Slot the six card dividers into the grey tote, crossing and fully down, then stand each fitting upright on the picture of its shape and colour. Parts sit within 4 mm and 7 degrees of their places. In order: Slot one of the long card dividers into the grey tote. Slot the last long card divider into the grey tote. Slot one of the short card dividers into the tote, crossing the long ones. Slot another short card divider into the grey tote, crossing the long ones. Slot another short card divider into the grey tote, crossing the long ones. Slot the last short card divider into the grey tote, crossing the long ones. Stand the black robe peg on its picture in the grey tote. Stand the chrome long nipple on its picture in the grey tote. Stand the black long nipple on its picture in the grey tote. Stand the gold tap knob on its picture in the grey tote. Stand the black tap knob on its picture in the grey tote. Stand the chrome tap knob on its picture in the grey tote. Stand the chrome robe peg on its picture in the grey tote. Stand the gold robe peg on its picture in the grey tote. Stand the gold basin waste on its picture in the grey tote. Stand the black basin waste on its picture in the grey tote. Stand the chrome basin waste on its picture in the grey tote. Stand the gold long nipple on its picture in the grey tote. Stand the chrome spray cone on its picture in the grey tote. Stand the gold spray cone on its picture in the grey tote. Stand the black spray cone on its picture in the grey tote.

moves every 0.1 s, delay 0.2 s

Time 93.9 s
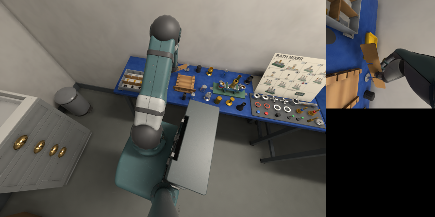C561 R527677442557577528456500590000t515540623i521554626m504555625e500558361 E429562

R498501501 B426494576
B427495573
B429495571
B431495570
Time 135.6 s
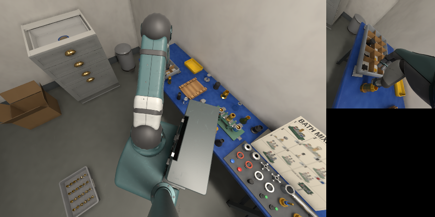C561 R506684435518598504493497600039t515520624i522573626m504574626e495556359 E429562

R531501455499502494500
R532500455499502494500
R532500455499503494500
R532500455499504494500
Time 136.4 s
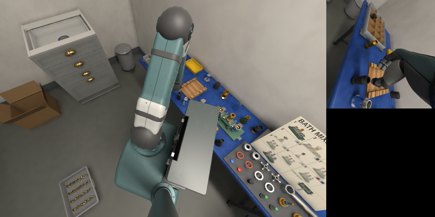C561 R531684397535594502498498600039t515520624i522573626m504574626e509548348 E429562

R515500480
R509500490500501498500
hold
R501500499
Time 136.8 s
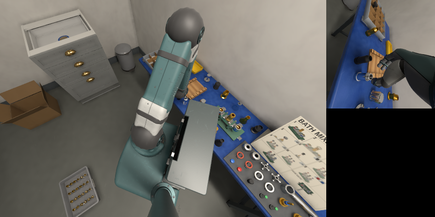C561 R540684384540592499503500600039t515520624i522573626m504574626e514547344 E429562

hold
hold
hold
R500506499t500503499i499497499m500498499
R499512498t501508499i499494499m500497499
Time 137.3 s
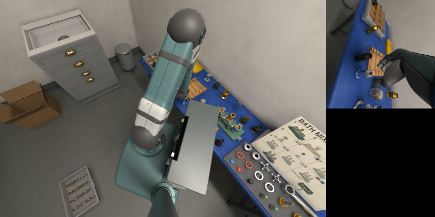C561 R541684383541591499504500600039t515520624i522573626m504574626e515547344 E429562

R499515499t500503500i500498500m500499500
R500514499t500507499i500496499m500498499
R500513499t499500500i500499500m500499500
R500511500t500506499i500496499m500497499
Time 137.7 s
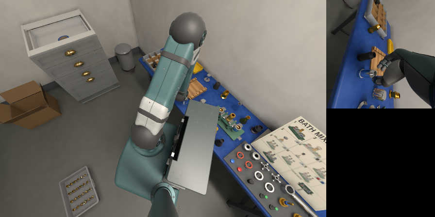C561 R540689383541591499504500600031t516525624i521570625m504572625e517550346 E429562

R500506501500500501500t500499501i500501501m500501501
Rt500497501i500502501m500499501
R499500499500500500500t500495501
hold
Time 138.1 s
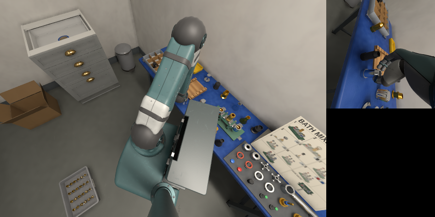C561 R540692383541591498504500600027t515528624i521568625m505571625e518555349 E429562

R500500500
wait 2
Rt500506500i500494500m500495500
hold
Rt500506500i500494500m500494500
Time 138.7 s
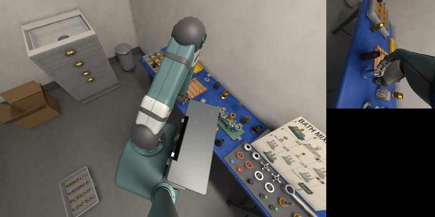C561 R540692383541591498504500600031t515524624i521569626m505569626e518555350 E429562

Rt500505500i500494500m500494500
Rt500499500i500499500m500494500
Rt500499500m500494500
Rm500494499
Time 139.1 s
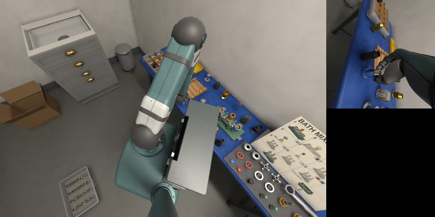C561 R540692383541591498504500600019t515529625i521563626m505563626e518555350 E429562

Rt501509498i500494499m500499499
Rt501515496i500490497m500499498
Rt501512497i500493498
R500493501t501512497i499492498m500497498
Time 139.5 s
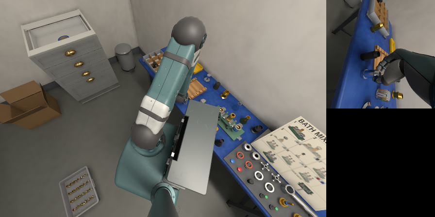C561 R540692383541591498504500600018t515527625i521563626m504558626e518554349 E429562

R499480502t501512497m500496499
R498468506500499500500i499493498m500495498
R496460513500497500500t501512497i500492497
R493461522500495500500t501514496i500491497m500495498
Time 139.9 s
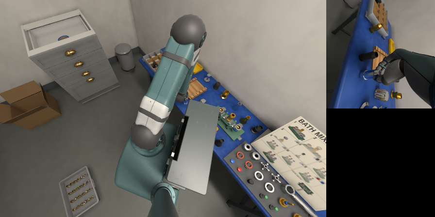C561 R540689383541591499504500600014t515531624i521560626m504560625e517551347 E429562

R489467532500494500500t501515496i500491497m500495498
R486476541500493500500t501516495i499490497
R485484547500492500500
R483491550500492500500i499490496
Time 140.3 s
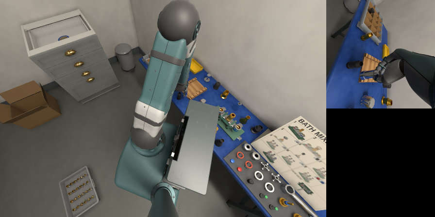C561 R537673392541591501497500600013t515531624i521559625m504559625e508540338 E429562

R482496551500492500500
R482499552500493500500
R481500552501493500500
R481500552501494500500
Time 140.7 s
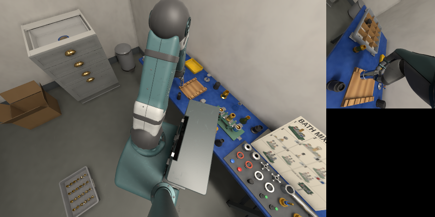C561 R532669410540591505487500599013t515531624i521559625m504559625e503541342 E429562

R481500552501494500500
R481500553500494500500
R481499553500495500500
R481499552501495500500
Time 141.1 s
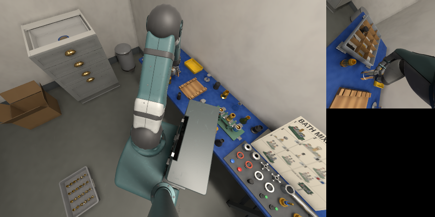C561 R524669435540591509476500597013t514531624i521559625m504559625e500549352 E429562

R481499552501495500500
R482500551501496500500
R482501550501496500500
R483503548501496500500
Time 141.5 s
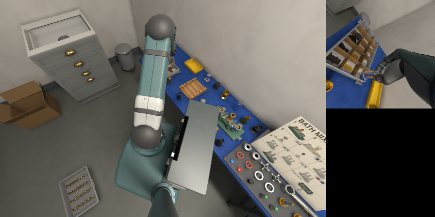C561 R517668458539591512469501595013t514531624i521559625m504559625e497559361 E429562

R484505546501497500500
R487509540501497500500
R488514534
R491518525501498500500
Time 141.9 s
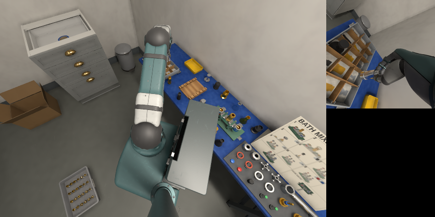C561 R510670479538592514464501593013t514531624i521559625m504559625e495575370 E429562

R495519514
R498514505
R500506501
R500501500
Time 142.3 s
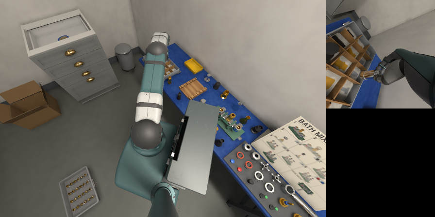C561 R507677489538591515462501592013t514531624i521559625m504559625e493592376 E429562

hold
hold
R500500499501501501500
R500501498502502502500
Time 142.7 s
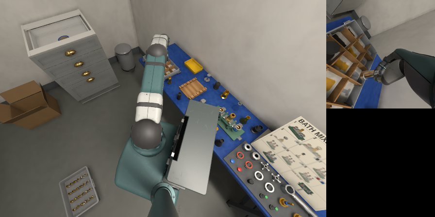C561 R507679490538591515462500592013t514531624i521559625m504559625e493593376 E429562

R500501498502503502500
R500502499502503502500
R499502498502503503500
R499504498502503502500
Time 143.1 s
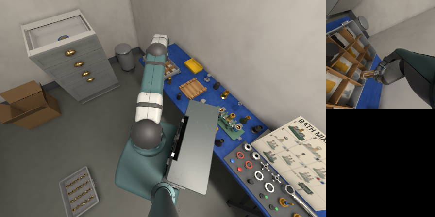C561 R507679490536592517465497593013t514531624i521559625m504559625e493592376 E429562

R500510499502502502500
R500517499
R500521499501501501500
R500521500t503515495m501494497
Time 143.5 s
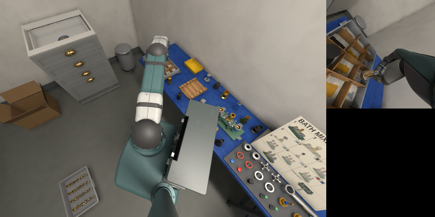C561 R506683489533593518468493595013t514531624i521559625m504559625e493592376 E429562

R500517500
R500511500
hold
hold
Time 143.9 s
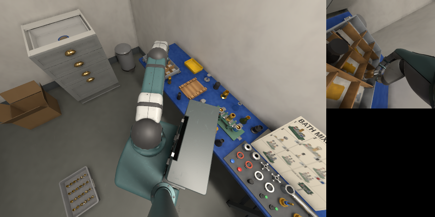C561 R506691489533593518469492595013t515531624i521559625m505559625e493599377 E429562

hold
R500502500t502512497i499493498m500496499
Rt501504499i500498499m500499499
Rt500499500i500501500m500501500
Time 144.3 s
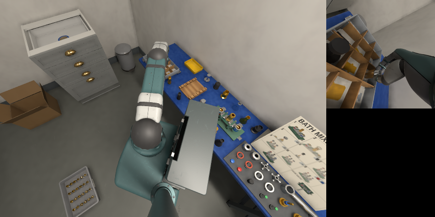C561 R506691489533593519469492595013t515531624i521559625m505559625e493599377 E429562

Rt500497500i500503500m500503500
Rt500495500i500505500m500505500
Rt501493500i500509500m500509500
Ri500508500m500508500
